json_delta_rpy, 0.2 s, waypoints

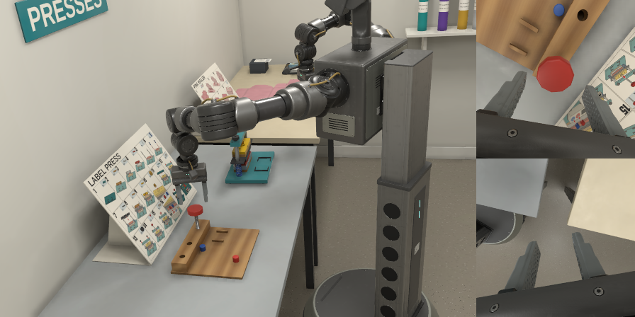R 460 -314 1002, 0 0 -100, 78 -63 0, 42. L 386 549 934, 0 -1 -100, 75 66 0, 72. Base. Camera -687 1573 1759, 58 -69 -43, -79 -61 -9

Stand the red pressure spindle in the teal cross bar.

{"right": {"position": {"x": 0.3, "y": -0.5, "z": -0.4}, "rotation": {"roll": 0.0, "pitch": 0.1, "yaw": 0.0}}, "left": {"position": {"x": 0.8, "y": -1.0, "z": -6.2}, "rotation": {"roll": 0.3, "pitch": -0.1, "yaw": -0.2}}}
